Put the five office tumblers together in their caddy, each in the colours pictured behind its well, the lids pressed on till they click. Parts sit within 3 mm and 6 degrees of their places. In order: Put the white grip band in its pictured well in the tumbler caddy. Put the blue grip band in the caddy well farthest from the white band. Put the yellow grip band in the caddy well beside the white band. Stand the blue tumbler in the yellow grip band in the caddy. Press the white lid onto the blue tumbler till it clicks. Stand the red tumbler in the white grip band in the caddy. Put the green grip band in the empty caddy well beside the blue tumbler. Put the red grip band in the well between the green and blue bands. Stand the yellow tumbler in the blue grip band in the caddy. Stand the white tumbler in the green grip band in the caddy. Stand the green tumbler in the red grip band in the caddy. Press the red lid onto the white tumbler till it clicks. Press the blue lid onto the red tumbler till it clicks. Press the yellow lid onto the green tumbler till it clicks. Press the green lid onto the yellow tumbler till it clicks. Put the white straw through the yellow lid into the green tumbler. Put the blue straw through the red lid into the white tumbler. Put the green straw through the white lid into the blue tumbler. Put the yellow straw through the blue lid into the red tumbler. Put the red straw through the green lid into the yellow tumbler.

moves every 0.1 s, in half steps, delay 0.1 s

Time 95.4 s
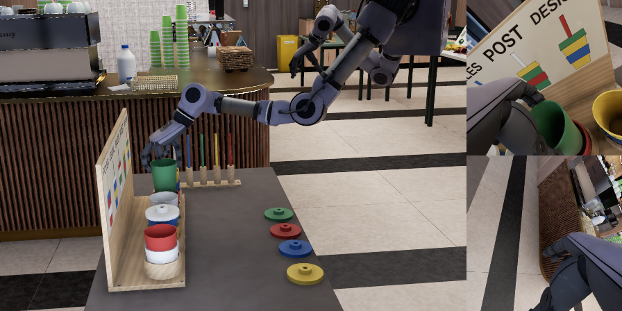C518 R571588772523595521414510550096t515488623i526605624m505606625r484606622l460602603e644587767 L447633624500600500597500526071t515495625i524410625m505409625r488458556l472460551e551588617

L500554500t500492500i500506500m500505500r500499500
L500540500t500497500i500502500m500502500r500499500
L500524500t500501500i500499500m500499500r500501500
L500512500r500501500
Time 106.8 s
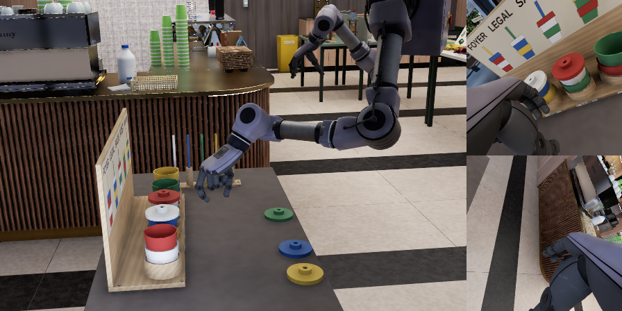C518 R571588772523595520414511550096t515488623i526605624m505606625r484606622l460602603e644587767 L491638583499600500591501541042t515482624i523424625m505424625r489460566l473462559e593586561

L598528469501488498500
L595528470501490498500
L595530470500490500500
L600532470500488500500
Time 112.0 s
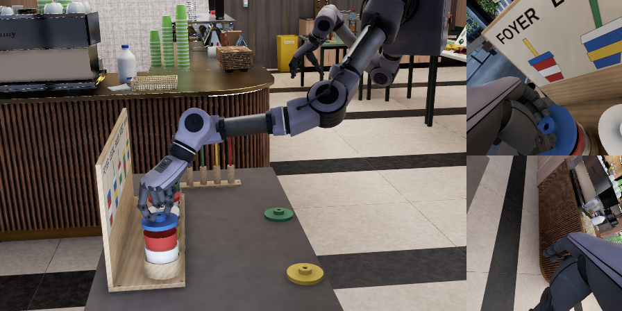C518 R571588772523595521414510550096t515488623i526605624m505606625r484606622l460602603e644587767 L453632542502600501582498557024t515472624i522433625m505432625r488458556l472461551e552574570

L494516498504500491500
L497514500
L500512500
L506510502
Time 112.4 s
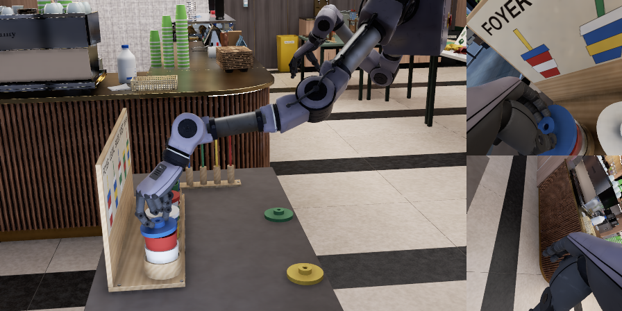C518 R571588772523595521414510550096t515488623i526605624m505606625r484606622l460602603e644587767 L452635541507600504582492557024t515472624i522433625m505432625r488458556l472461551e548573574

L507504505
L505504503498500503500
L503504502497500508500
L503506502496500509500
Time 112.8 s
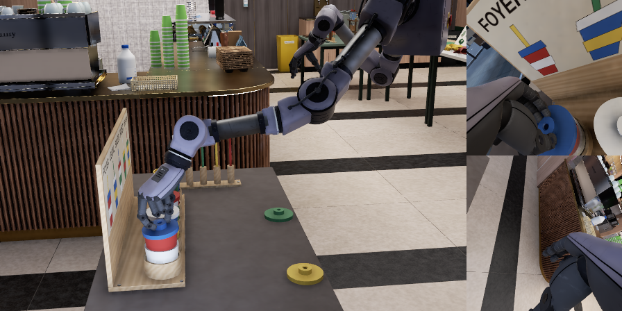C518 R571588772523595521414510550096t515488623i526605624m505606625r484606622l460602603e644587767 L453636542505600503582494557024t515472624i522433625m505432625r488458556l472461551e551575573

L503506500494500508500
L503512502497500505500
L505518503
L509526504
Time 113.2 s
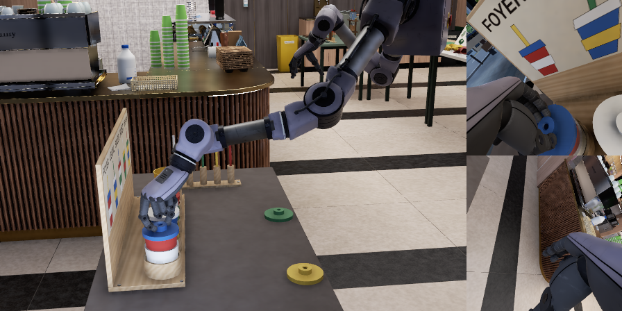C518 R571588772523595521414510550096t515488623i526605624m505606625r484606622l460602603e644587767 L453638542500600500582500557024t515473624i522434625m505433625r488458556l472461551e554577572

L514532505
L514532505
hold
L515532506
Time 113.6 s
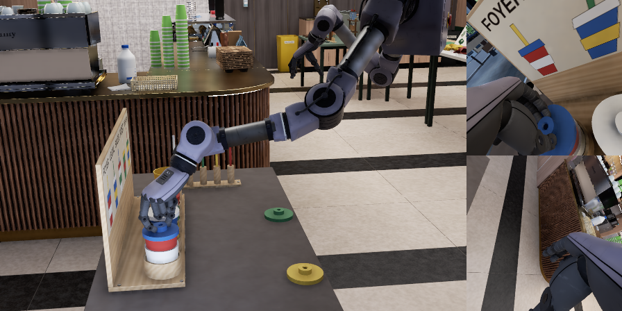C518 R571588772523595520414510550096t515488623i526605624m505606625r484606622l460602603e644587767 L453638542499600500583501556024t515473624i522434625m505433625r488458556l472461551e554577572

hold
hold
L508520503
L504510501t501489498i500504499m500505499r500499499l500499500
L503504500t500496500i500501500m500502500r500499500
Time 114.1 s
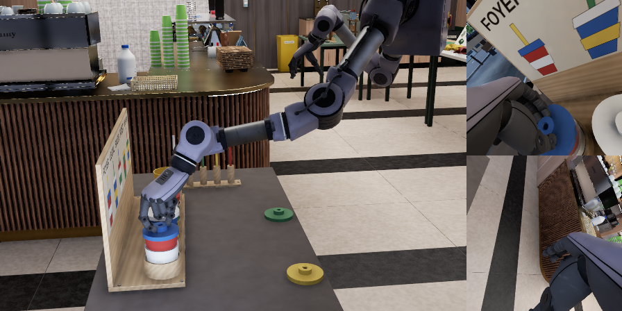C518 R571588772523595521414510550096t515488623i526605624m505606625r484606622l460602603e644587767 L453638542500600500582500557024t515473624i522434625m505433625r488458556l472460551e553577572

L500500500t500501500i500499500m500499500r500501500l500501500
L500500500r500501501l500501500
L500498500i500499500m500499500
L503488500t500500499i500499500m500499500
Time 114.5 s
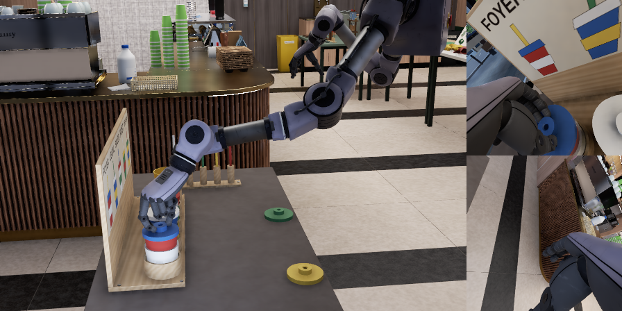C518 R571588772523595521414510550096t515488623i526605624m505606625r484606622l460602603e644587767 L453638542500600500582500557028t514475624i522432625m505431625r488458557l472461551e553576572

L508478496500498500500t500503500i500497500m500497500
L527476490500492500500t500507500i501493500m500493500r500501502l500501502
L552484483500486500500m500494500r500501505l500501505
L577494479500478500500r500502506l500502505
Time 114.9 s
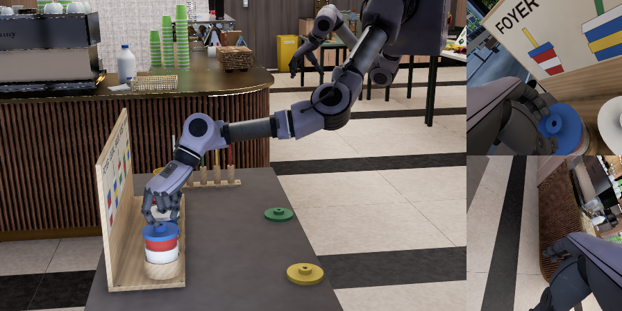C518 R571588772523595520414510550096t515488623i526605624m505606625r484606622l460602603e644587767 L459633540500600500579500561039t514480624i523426625m505425625r488459559l473462553e560575564

L593498476500472500500i500498500r500501506l500501505
L599504482501472498500l500500504
L601510486503472500500r500500503
L602516492503470500500
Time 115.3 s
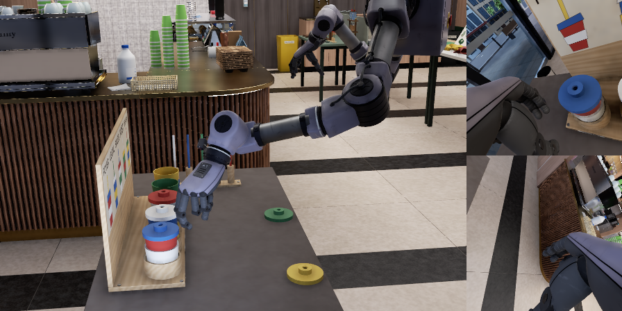C518 R571588772523595520414511550096t515488623i526605624m505606625r484606622l460602603e644587767 L481634536499600500564501577042t514482624i523424625m505424625r489460565l473462559e577565546

L601520496501470498500
L599524499501472498500
L599528502501472498500
L598530501501470498500
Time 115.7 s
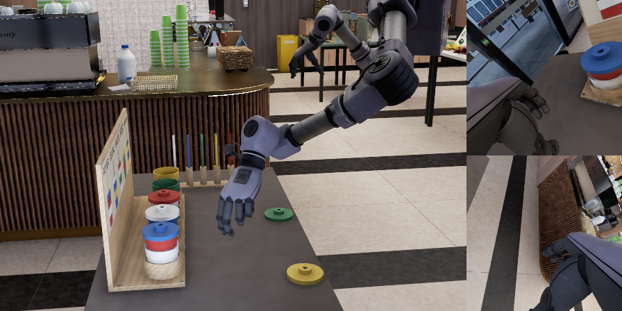C518 R571588772523595520414511550096t515488623i526605624m505606625r484606622l460602603e644587767 L503639536499600500546500589042t514482624i523424625m505424625r489460566l473462559e585552536

L595532501501470498500
L596534500501470498500
L596536500500472500500
L593538500498472499500
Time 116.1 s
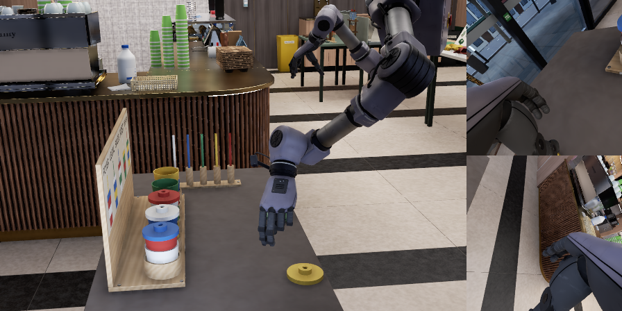C518 R571588772523595520414510550096t515488623i526605624m505606625r484606622l460602603e644587767 L524646536499600500525500597042t514482624i523424625m505424625r489460566l473462559e593551534

L583536500500474497500
L563528501501480498500
L540518499500488500500
L519510501500494500500
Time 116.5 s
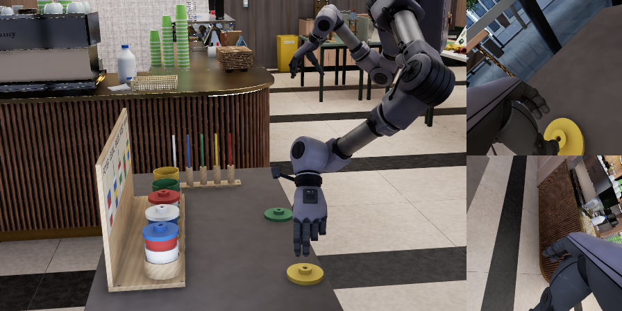C518 R571588772523595521414510550096t515488623i526605624m505606625r484606622l460602603e644587767 L538653536500600500510500599042t514482624i523424625m505424625r489460566l473462559e603557536

hold
L498500499
hold
hold
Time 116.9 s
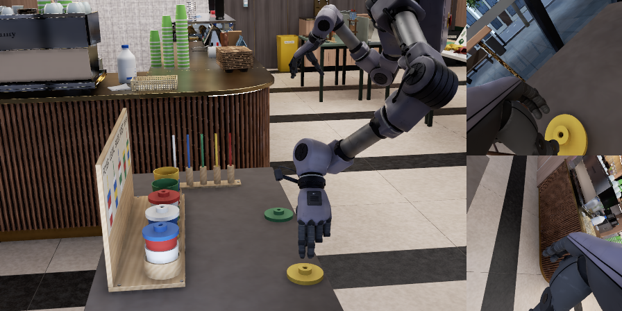C518 R571588772523595521414510550096t515488623i526605624m505606625r484606622l460602603e644587767 L539653537500600500509500600042t514482624i523424625m505424625r489460566l473462559e604557537

hold
L500510500
L498524499
L500542500
L500552500t501499500i500501500m500502500
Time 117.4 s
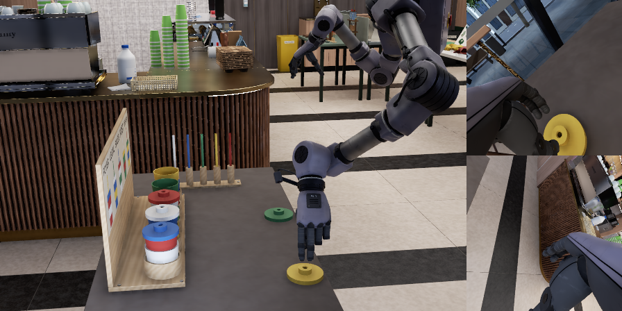C518 R571588772523595521414510550096t515488623i526605624m505606625r484606622l460602603e644587767 L539657536500600500509500600042t514482624i523424625m505424625r489460566l473462559e607565541

L502544501t501495500i500505500m500505500
L502530501t500492500i499508500m500508500
L500514500t500490500i499510500m500510500
L500504500t500490500i499510500m500510500
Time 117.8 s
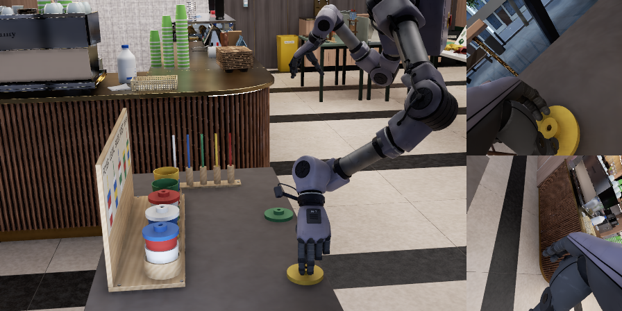C518 R571588772523595521414510550096t515488623i526605624m505606625r484606622l460602603e644587767 L539665537500600500509500600030t515476624i523430625m505431625r489460566l473462559e610574548

Lt500501500i500499500m500502500
Lt501496499i500501499m500501499r500500499
L499498502t501489497i500504498m500502498r500500497l500500498
L497488505t501485496i499507498m500505497
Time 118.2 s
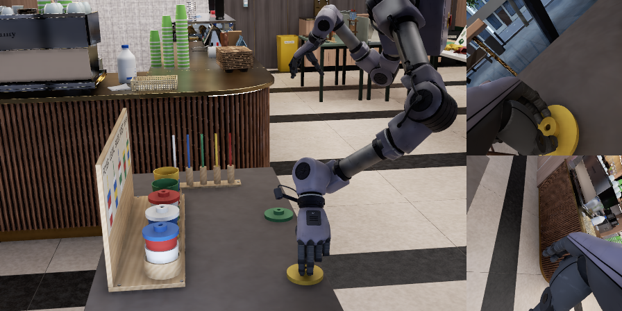C518 R571588772523595521414510550096t515488623i526605624m505606625r484606622l460602603e644587767 L539665536500600500509500600027t515475624i522432625m505434625r489460565l473462559e610574548

L486476512500502500500r500500497l500500497
L467470533500508500500i499508498m500507498r500500497
L447466553500516500500r500500497l500500498
L435466567500518500500r500500497l500500498
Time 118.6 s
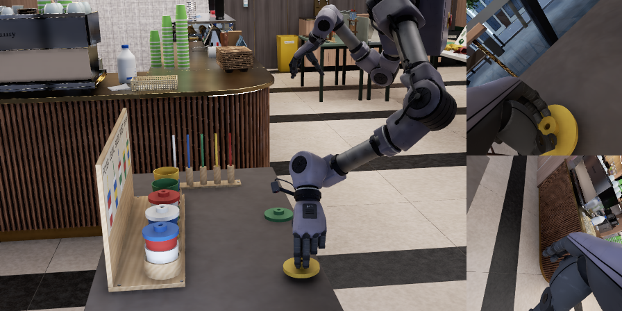C518 R571588772523595521414510550096t515488623i526605624m505606625r484606622l460602603e644587767 L534660541500600500514500599024t515473624i522433625m505434625r489460561l473462556e607574548

L431464573500520500500r500499497l500500498
L429464575500520500500
L429464572500520500500r500499498l500499498
L428462574500520500500
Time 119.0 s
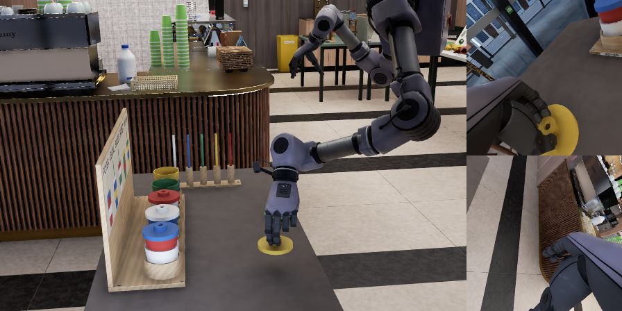C518 R571588772523595521414510550096t515488623i526605624m505606625r484606622l460602603e644587767 L519652557500600500528500596024t515473624i522433625m505434625r488459558l473462554e601584558

L429462575500520500500
L434464576500520500500r500499499l500499499
L433464577500522500500
L434464578502522501500
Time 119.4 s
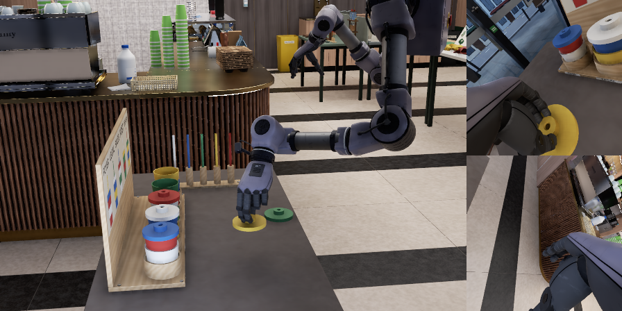C518 R571588772523595521414510550096t515488623i526605624m505606625r484606622l460602603e644587767 L503644574500600500543500590024t515473624i522433625m505434625r488458557l472461552e591594573

L438464576502520501500r500499499l500499499
L439462579500520500500
L438462581500520500500
L436466580500520500500
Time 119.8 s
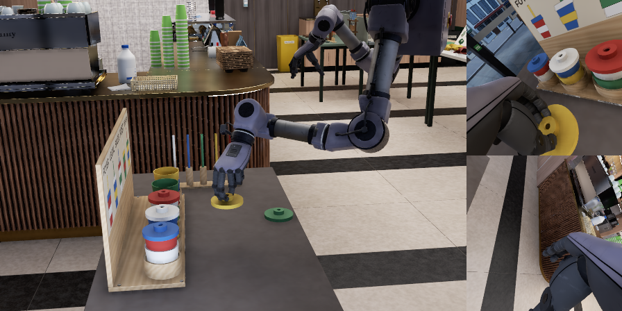C518 R571588772523595521414510550096t515488623i526605624m505606625r484606622l460602603e644587767 L489636591500600500557500582024t515473624i522433625m505434625r488457556l472460551e580599591

L434468578500520500500
L429474575502520501500
L422480572502520501500
L416490566499520502500
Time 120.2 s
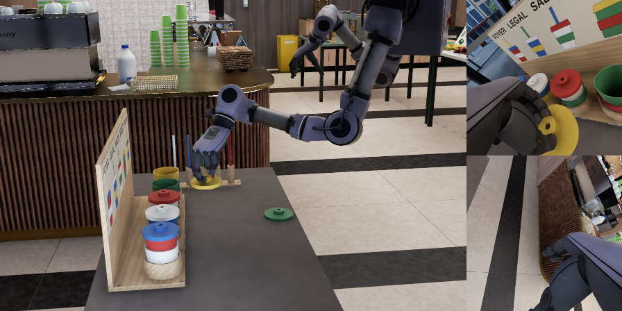C518 R571588772523595521414510550096t515488623i526605624m505606625r484606622l460602603e644587767 L474629608501600500569499573024t515473624i522433625m505434625r488457555l472460551e567597608

L411498559499520502500
L410506551502520501500
L413510543502518501500
L435512530500514503500
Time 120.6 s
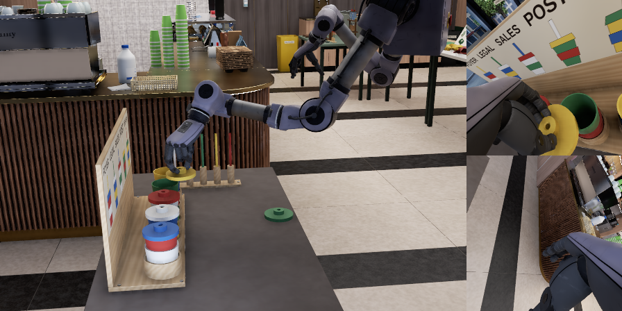C518 R571588772523595521414510550096t515488623i526605624m505606625r484606622l460602603e644587767 L454629621501600500579499561024t515473624i522433625m505435625r488457555l472460551e552588621

L458510517500508503500
L481506506
hold
L501502498
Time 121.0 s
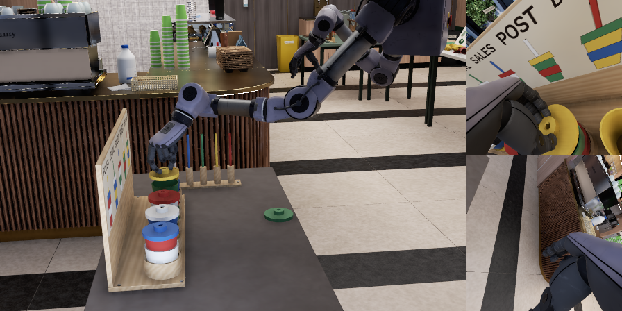C518 R571588772523595521414510550096t515488623i526605624m505606625r484606622l460602603e644587767 L446631624500600500582500557024t515473624i522433625m505435625r488457555l472460551e547584623

hold
L501500498500502500500
hold
L498504499502500497500
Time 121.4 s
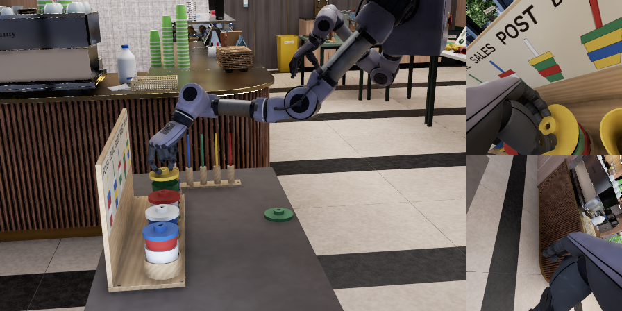C518 R571588772523595521414510550096t515488623i526605624m505606625r484606622l460602603e644587767 L447631624500600500582500557024t515473624i522433625m505435625r488457555l472460551e548585623

L497510498505498493500
L495514494506500492500
L495516494507500490500
L496514495506500492500
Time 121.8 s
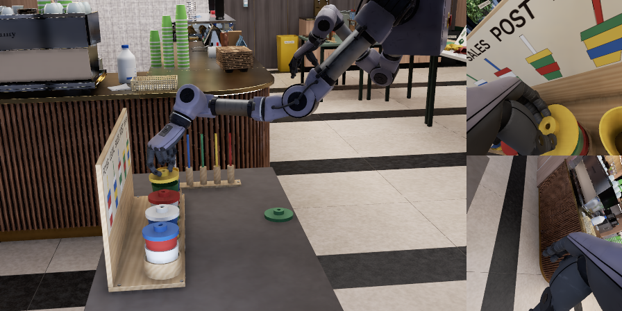C518 R571588772523595521414510550096t515488623i526605624m505606625r484606622l460602603e644587767 L446633623505600503582494557024t515473624i522433625m505435625r488457555l472460551e545582623

L498514499
L502512501
L507506505
L507502505498500503500
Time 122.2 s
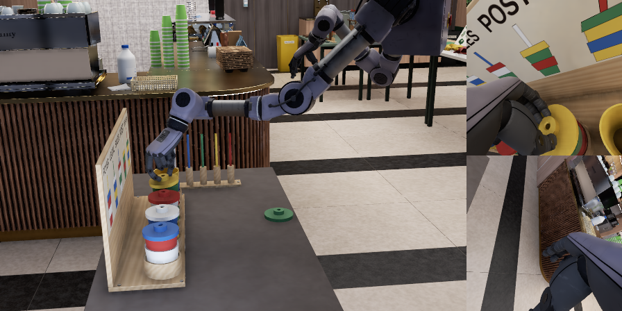C518 R571588772523595521414510550096t515488623i526605624m505606625r484606622l460602603e644587767 L446636623508600505582491557024t515473624i522433625m505435625r488457555l472460551e544582623

L505504503495500507500
L505506503494500508500
L503506502493500510500
L503510500494500508500
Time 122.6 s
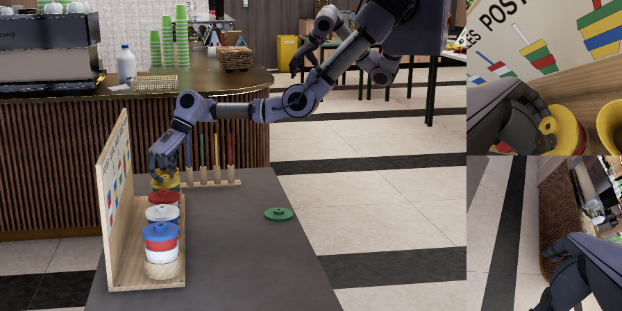C518 R571588772523595521414510550096t515488623i526605624m505606625r484606622l460602603e644587767 L447637624503600502582497557024t515473624i522433625m505435625r488457555l472460551e547584623

L506516499
L507522500
L513530499
L516532499
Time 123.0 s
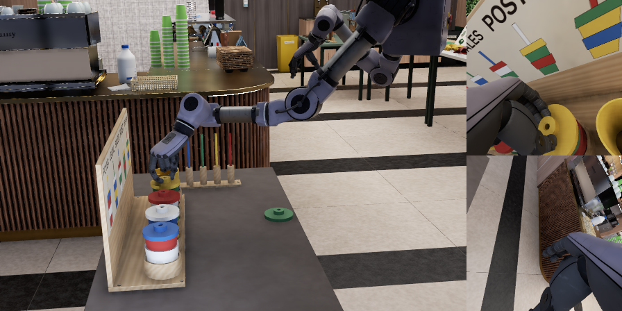C518 R571588772523595521414510550096t515488623i526605624m505606625r484606622l460602603e644587767 L447638624499600500582501557024t514474624i522434625m505436624r488457555l472460551e549585623

L516532499
hold
hold
L510520500
L506510499t501490498i500505499m500504499
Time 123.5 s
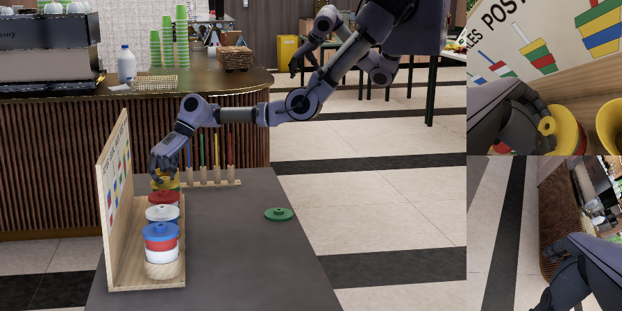C518 R571588772523595521414510550096t515488623i526605624m505606625r484606622l460602603e644587767 L447638624499600501582500557024t514474624i522434625m505436624r488457555l472460551e549585623

L503504500t500497500i500502500m500501500
L500500500t500501500i500499500m500499500
hold
L502498501i500499500m500499500
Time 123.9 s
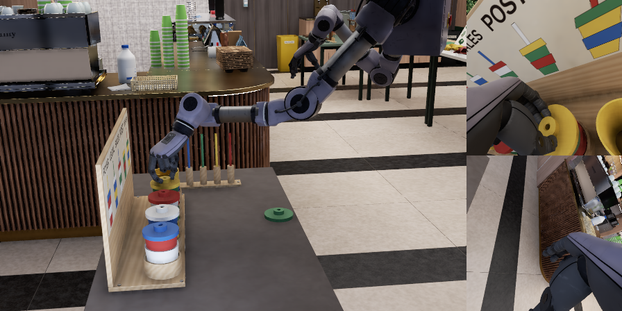C518 R571588772523595521414510550096t515488623i526605624m505606625r484606622l460602603e644587767 L447638624500600500582500557027t514476624i522433625m505435625r488457555l472460551e548585624

L503488500t500501500i500499500m500499500
L507476500t500503500i500497500m500497500
L524474500500506500500t500506500i501494500m500492500r500501503l500501502
L549480500500514500500i501494500m500492500r500501505l500501504
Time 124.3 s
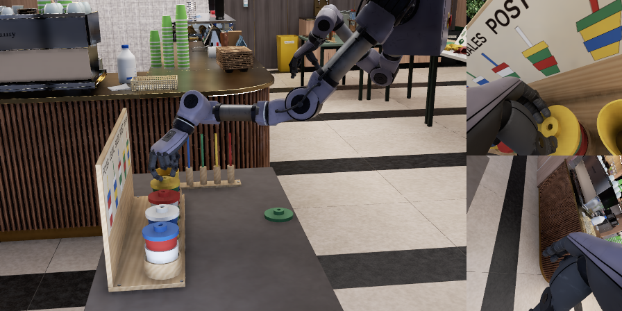C518 R571588772523595521414510550096t515488623i526605624m505606625r484606622l460602603e644587767 L448634624500600500583500556031t514478624i523430625m505432625r488457556l472460551e551587622

L576490500500522500500r500501505l500501504
L593498500500528500500i500498500m500497500r500501506l500501505
L602510499501530498500r500501505l500501504
L600518500501530498500t501500501r500501504l500501503
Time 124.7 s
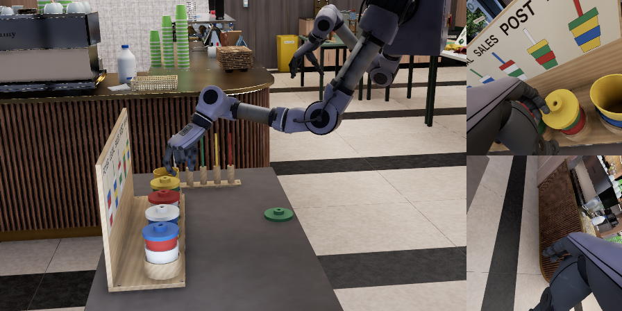C518 R571588772523595520414511550096t515488623i526605624m505606625r484606622l460602603e644587767 L465633624499600500591501541042t514482624i523425625m505425625r489459563l473461557e569598613

L600522500500530500500l500501502
L598524501500528500500
L599524499501530498500
L599524499501530498500
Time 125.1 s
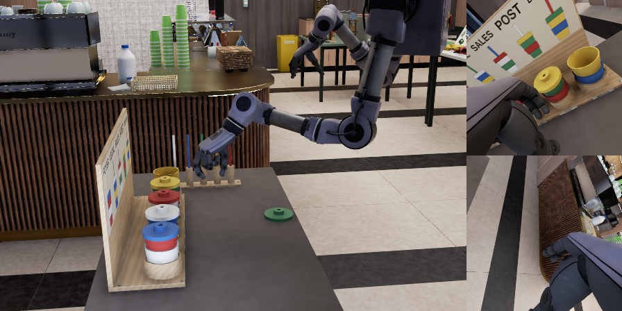C518 R571588772523595520414511550096t515488623i526605624m505606625r484606622l460602603e644587767 L487637624499600500598501520042t515482625i523425625m505424625r489460566l473463559e591603604

L598524501501530498500
L595526501501528498500
L593532500500528500500
L595536501500528500500
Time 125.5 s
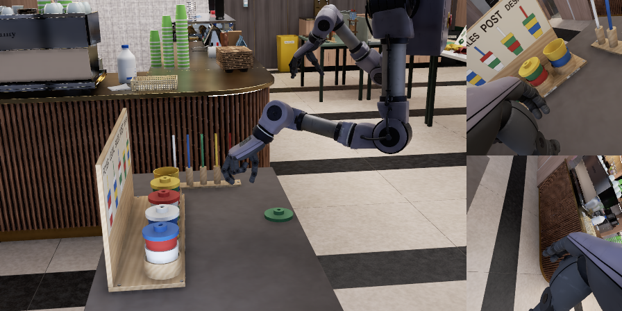C518 R571588772523595520414511550096t515488623i526605624m505606625r484606622l460602603e644587767 L509643624499600500600501497042t515482625i523425625m505424625r489460566l473463559e613602598

L589538502501528498500
L579540502501526498500
L558532502501520498500
L535520503500512500500
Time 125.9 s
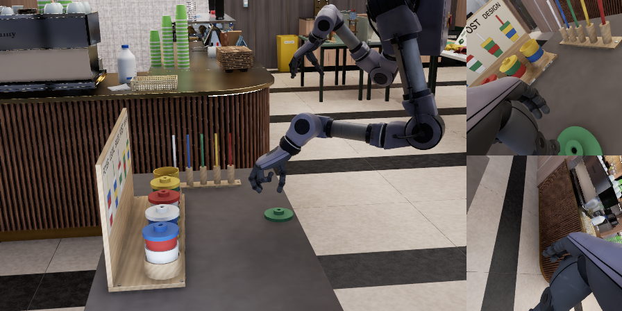C518 R571588772523595520414511550096t515488623i526605624m505606625r484606622l460602603e644587767 L528651625500600500597500477042t515482625i523425625m505424625r489460566l473463559e629598594

L514510500
hold
L498500499501500498500
hold
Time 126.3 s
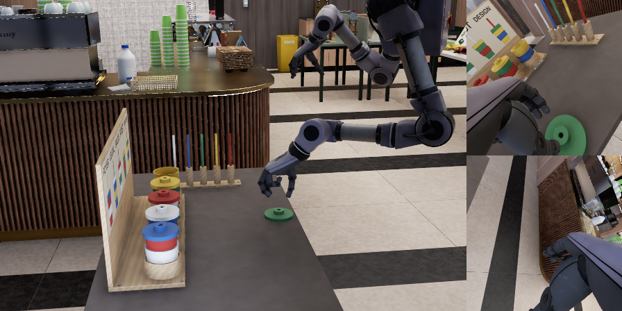C518 R571588772523595521414510550096t515488623i526605624m505606625r484606622l460602603e644587767 L531653625500600500597500474042t515482625i523425625m505424625r489460566l473463559e631597594

L500500500
hold
hold
L500512500
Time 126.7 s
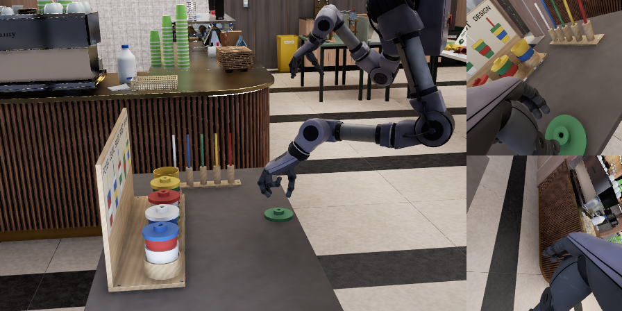C518 R571588772523595521414510550096t515488623i526605624m505606625r484606622l460602603e644587767 L531653625500600500596500474042t515482625i523425625m505424625r489460566l473463559e631597594

L500526500
L500540500
L500550500t500498500m500501501
L500544500t500494500i500504501m500504501
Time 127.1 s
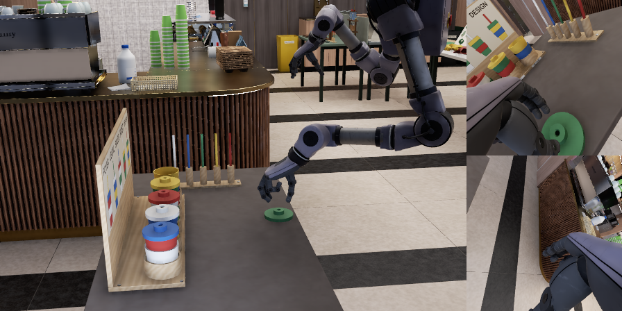C518 R571588772523595521414510550096t515488623i526605624m505606625r484606622l460602603e644587767 L531660625500600500596500474042t515482625i523425625m505424625r489460566l473463559e630598595

L500532500t500491499i499507500m500508500
L500516500t500489500i499510500m500510500
Lt500490500i499508500m500511500
Lt500501500i500501500m500501500
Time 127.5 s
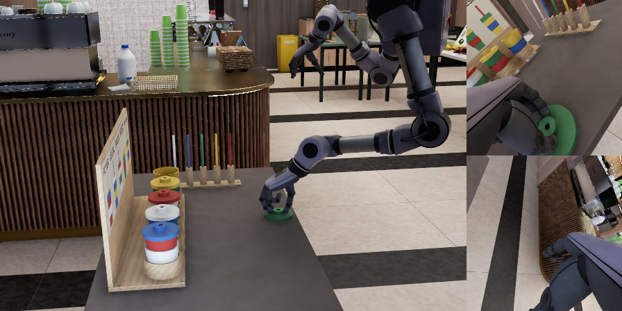C518 R571588772523595521414510550096t515488623i526605624m505606625r484606622l460602603e644587767 L531665625500600500596500474026t515474625i522432626m505432626r489460566l473463559e629598596

Lt501495498i500501499m500501498
L500498500t501489496i500503498m500503497r500500497l500500498
L493486503t501485495i500506498m500506497
L484472506t501487497r500500497l500500497
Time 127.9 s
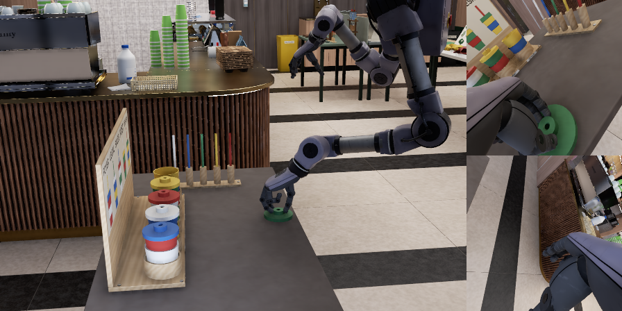C518 R571588772523595521414510550096t515488623i526605624m505606625r484606622l460602603e644587767 L531665625500600500597500474025t515472624i522432625m505432625r489460564l473463558e629598596

L458460514i499507499m500507498r500500497
L434452524l500500498
L416444531r500500497l500500498
L414444535
